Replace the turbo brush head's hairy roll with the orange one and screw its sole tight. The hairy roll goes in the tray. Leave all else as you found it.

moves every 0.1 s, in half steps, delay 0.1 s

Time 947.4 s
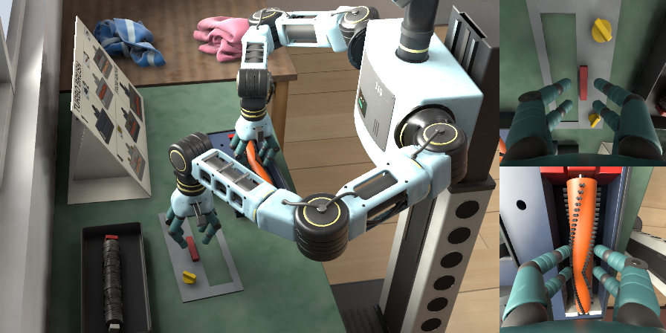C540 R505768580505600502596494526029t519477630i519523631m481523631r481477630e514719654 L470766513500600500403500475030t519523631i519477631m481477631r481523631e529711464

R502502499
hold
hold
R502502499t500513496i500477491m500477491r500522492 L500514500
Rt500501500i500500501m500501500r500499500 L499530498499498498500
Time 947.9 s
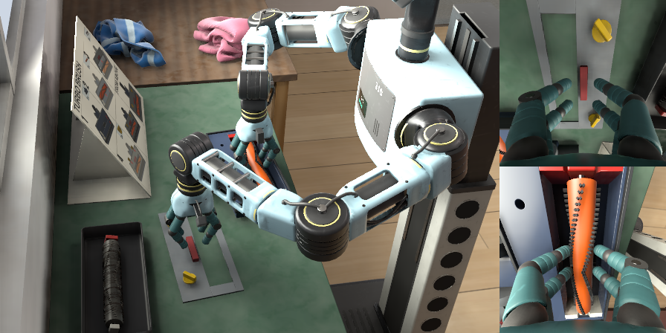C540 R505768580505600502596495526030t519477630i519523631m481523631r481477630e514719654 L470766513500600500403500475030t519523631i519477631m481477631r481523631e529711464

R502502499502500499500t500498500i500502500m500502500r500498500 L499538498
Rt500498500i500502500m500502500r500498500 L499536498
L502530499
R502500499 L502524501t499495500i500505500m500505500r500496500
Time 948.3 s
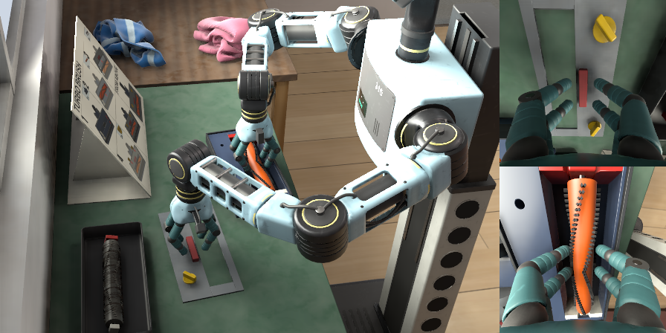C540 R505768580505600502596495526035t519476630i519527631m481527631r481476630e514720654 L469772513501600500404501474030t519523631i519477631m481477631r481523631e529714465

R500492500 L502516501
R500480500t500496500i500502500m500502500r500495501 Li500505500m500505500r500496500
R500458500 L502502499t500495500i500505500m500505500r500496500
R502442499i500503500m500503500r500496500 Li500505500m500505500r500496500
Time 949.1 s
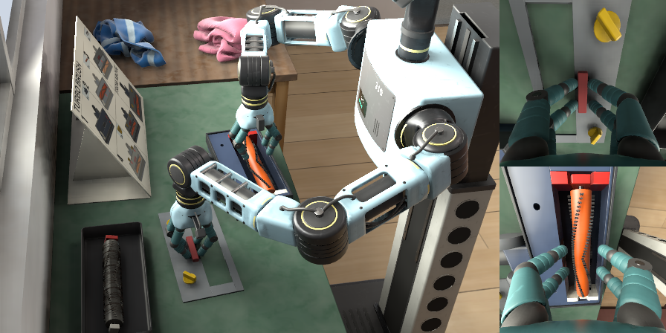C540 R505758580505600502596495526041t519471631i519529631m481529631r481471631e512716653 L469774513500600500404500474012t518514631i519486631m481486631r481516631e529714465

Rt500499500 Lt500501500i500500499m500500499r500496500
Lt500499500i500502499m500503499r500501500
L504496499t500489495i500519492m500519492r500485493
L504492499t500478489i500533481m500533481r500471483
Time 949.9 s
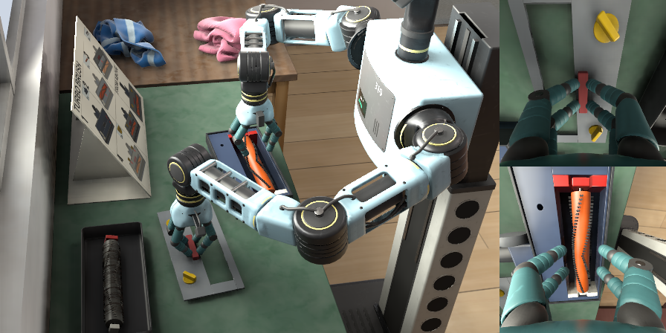C540 R505756580505600503596494526043t519470631i519530631m481530631r481471631e512715653 L469772513500600500404500474007t519512630i519489631m481489631r481512630e529714465

L502478499
L502464499
L502444501
L502430499
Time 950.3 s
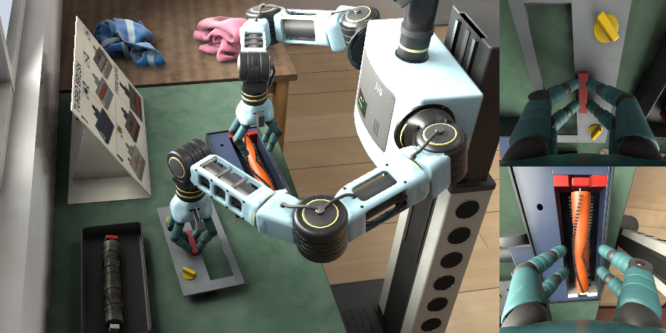C540 R505756580505600503596494526043t519470631i519530631m481530631r481471631e512715653 L469769513500600500404500474007t519512630i519489631m481489631r481512630e529713464

L502432499
L502446499
L502466499
hold
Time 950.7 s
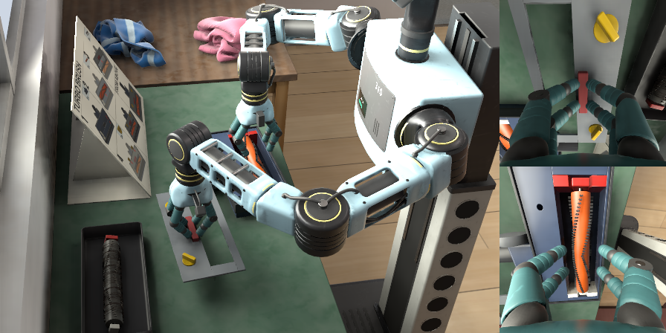C540 R505756580505600503596494526043t519470631i519530631m481530631r481471631e512715653 L469758513500600500404500474007t519512630i519489631m481489631r481512630e528708464

hold
hold
hold
R499478502498496501500
R490462509493490504500t500505500i500495500m500495500r500504500e504472515
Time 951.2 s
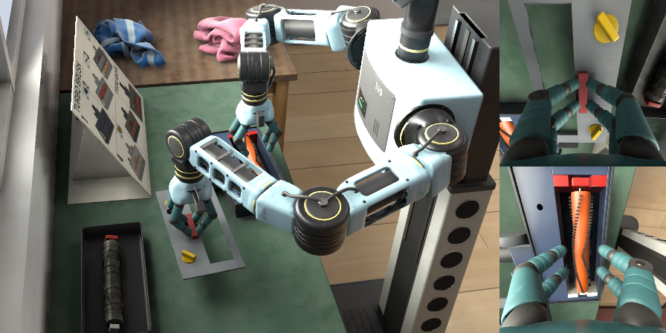C540 R504756580505600502596494526043t519470631i519530631m481530631r481471631e512715653 L469757513500600500404500474007t519512630i519489631m481489631r481512630e528708464

R467460524484470509500e523466543
R446472538473452514500i500495500m500495500r500504500 L503496503
R431484549466438520500t500505500i500495500m500495500r500504500 L506480513
R426490553464432527500t500505500i500495500m500496500r500504500 L508464529
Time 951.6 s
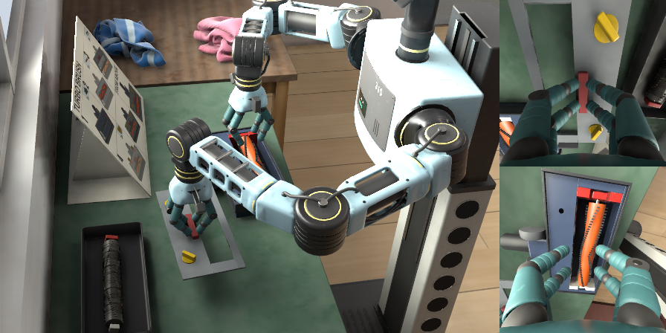C540 R498751584501600493590502544034t519475631i519525631m481525631r481474631e515711659 L469757513501600500404500474007t519512630i519489631m481489631r481512630e528707464

R422492556466430533500r500504500 L515458560
R422490556469432538500t500506498i500490497m500490497r500510498 L522464591
R420490556470434542500t500501500i500499500m500499500r500502500 L529476615
R422492556471434544500 L533486628
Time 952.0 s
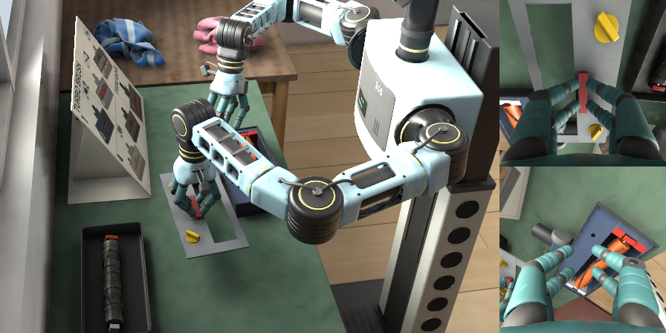C540 R483749593489594469559531575020t519481630i519517630m481518630r481482630e531707674 L472751526500600500404500474007t519512630i519489631m481489631r481512630e524705471

R422492556472436548500t500498501 L534492634502502499500
R422492554475438551500 L534494634
R422492554477442557500 L534494634
R419492552479444558500 L533494630
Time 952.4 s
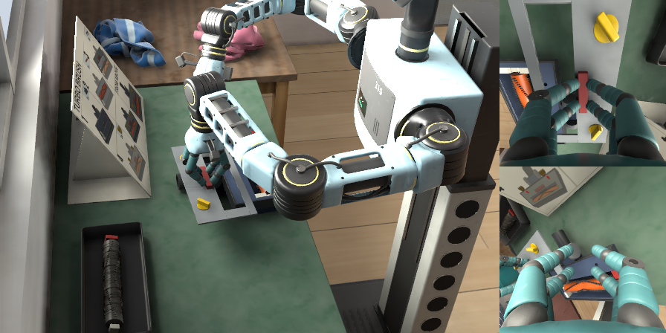C540 R469747602480584449517554582025t519479631i519520631m481521631r481479631e540705679 L477750549501600500403501474007t519512630i519489631m481489631r481512630e519704486

R421492552480446562500 L529494616
R421494552481450564500 L527494601
R426494548485456563500 L521494573
R435494543487462558500 L516496549
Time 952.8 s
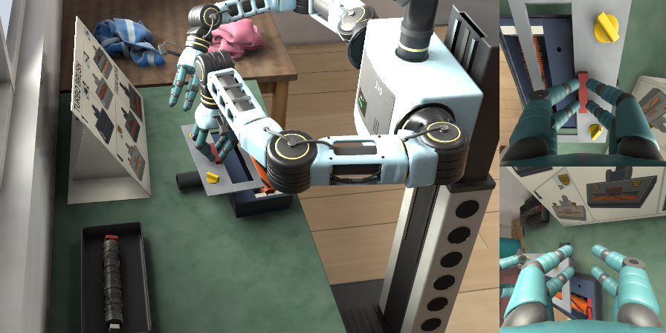C540 R455746611471568432471561574025t519479631i519521631m481521631r481479631e541706679 L481749568501600500403501474007t519512630i519489631m481489631r481512630e518703501

R451496533490472546500 L510496526m500538472r500462472
R467496522493482533500
R482498509495490520500
hold
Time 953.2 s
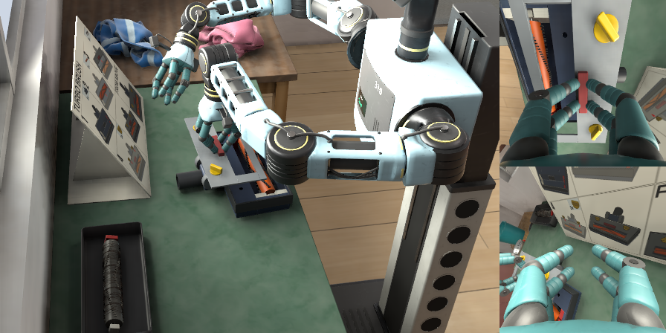C540 R448745615468558426450556566025t519479631i519521631m481521631r481479631e540708678 L482749571501600500403501474007t519512630i519489631m481489631r481512630e518703504

hold
hold
R504498499
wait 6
L522504504501502502500
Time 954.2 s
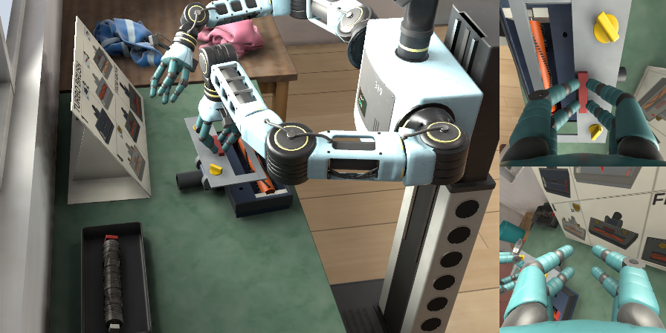C540 R448745615467557425448555565025t519479631i519521631m481521631r481479631e540708678 L482749571501600500403501474007t519512630i519489631m481489631r481512630e518703504

L540512509501502504500
L560518514502500506500
L567522516502500506500
L563528515502500506500
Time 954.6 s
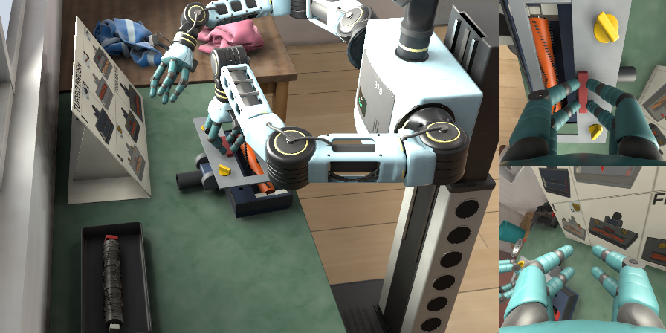C540 R448745615467557425448555565025t519479631i519521631m481521631r481479631e540708678 L489751573498600501403498475007t519512630i519489631m481489631r481512630e518704502

L551532512
L533536507502500501500
L517536501
L508530498
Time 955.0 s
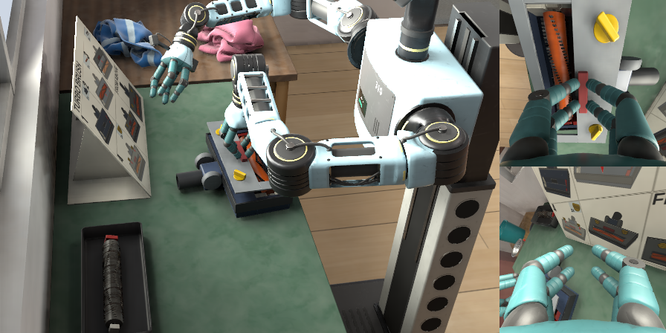C540 R448745615467557425448555565025t519479631i519521631m481521631r481479631e540709678 L496757575496600502403496475007t519512630i519489631m481489631r481512630e518708501

L503522497
L504516499
L502512499
L504508499
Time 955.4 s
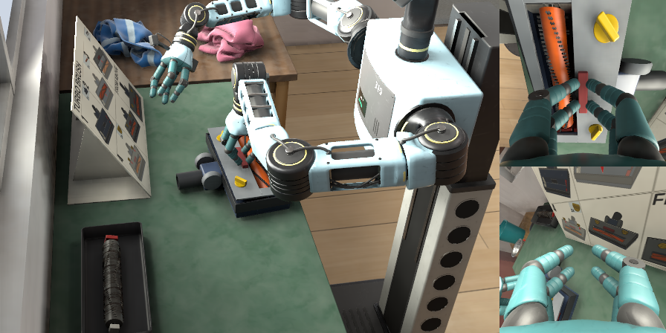C540 R448745615467557425448555565025t519479631i519521631m481521631r481479631e540709678 L497761575496600502403497475007t519512630i519489631m481489631r481512630e518710500

L505504496
L507500496
L507500496
L505502496
